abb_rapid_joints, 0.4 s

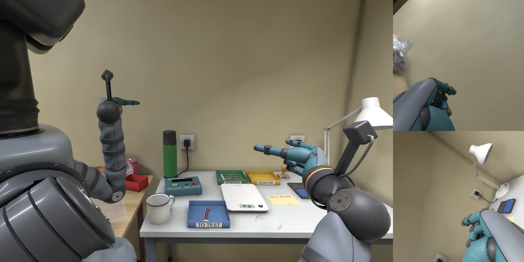R joints 26 27 20 106 -94 66 -122, 499 -200 348, 20 98 9, 98 -20 -3, 72, tips 15 -12 123, 15 106 124, 6 44 74, -10 40 66, -21 39 60. L joints 44 6 -7 142 -66 -101 88, 383 352 428, 89 46 0, 46 -89 0, 72, tips 15 12 123, 15 -105 124, 6 -44 78, -10 -39 70, -22 -38 63. Torso joints 641. Camera 54 -381 471, 69 70 -20, 71 -70 0
T_ROB_R: MoveAbsJ [26.4,27.2,20.2,106.3,-93.9,66.0,-122.1], vmax, fine, tool0;
T_ROB_R: g_MoveTo 72.0;
T_ROB_R: Set_thumb [15.1,-12.3,123.0];
T_ROB_R: Set_index [15.4,105.5,123.8];
T_ROB_R: Set_middle [6.0,43.9,74.0];
T_ROB_R: Set_ring [-9.7,39.8,66.3];
T_ROB_R: Set_little [-21.5,39.0,59.9];
T_ROB_L: MoveAbsJ [44.1,6.1,-7.1,142.1,-66.2,-100.8,88.5], vmax, fine, tool0;
T_ROB_L: g_MoveTo 71.9;
T_ROB_L: Set_thumb [15.1,12.2,123.0];
T_ROB_L: Set_index [15.4,-105.4,123.8];
T_ROB_L: Set_middle [6.0,-43.8,77.6];
T_ROB_L: Set_ring [-9.8,-39.0,70.5];
T_ROB_L: Set_little [-21.6,-38.3,63.1];
Set_torso [641.0];

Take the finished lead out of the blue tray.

T_ROB_R: MoveAbsJ [26.8,28.8,17.9,108.0,-96.9,66.4,-119.8], vmax, fine, tool0;
T_ROB_R: g_MoveTo 54.5;
T_ROB_R: Set_thumb [15.2,-0.1,124.4];
T_ROB_R: Set_index [15.4,93.3,125.2];
T_ROB_R: Set_middle [6.0,43.9,73.9];
T_ROB_R: Set_ring [-9.8,39.8,66.1];
T_ROB_R: Set_little [-21.3,39.0,59.9];
T_ROB_L: MoveAbsJ [44.7,6.2,-7.0,141.9,-65.5,-100.4,88.0], vmax, fine, tool0;
T_ROB_L: g_MoveTo 51.7;
T_ROB_L: Set_thumb [15.2,-1.3,124.4];
T_ROB_L: Set_index [15.5,-88.5,125.4];
T_ROB_L: Set_middle [6.0,-44.0,74.8];
T_ROB_L: Set_ring [-9.8,-40.1,66.1];
T_ROB_L: Set_little [-21.3,-39.0,59.9];
